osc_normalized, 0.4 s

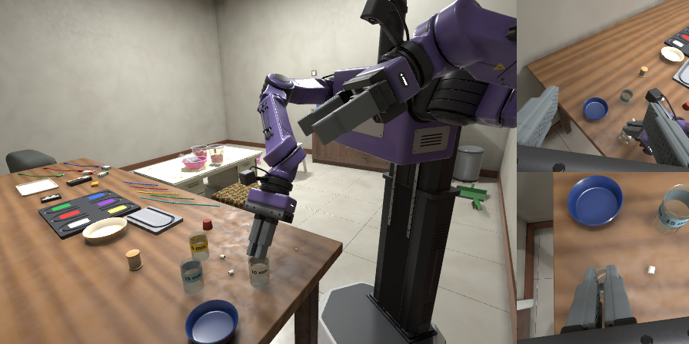R 521 236 857, 44 36 -82, 64 -77 0, 10. L 450 345 1118, 85 -16 -50, -23 -97 -8, 94. Camera 622 683 1180, -23 -92 -32, -96 26 -5

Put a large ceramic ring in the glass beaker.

[0.002, 0.001, -0.005, 0.000, 0.000, 0.000, 0.86, 0.000, 0.000, 0.000, 0.000, 0.000, 0.000, -1.00]
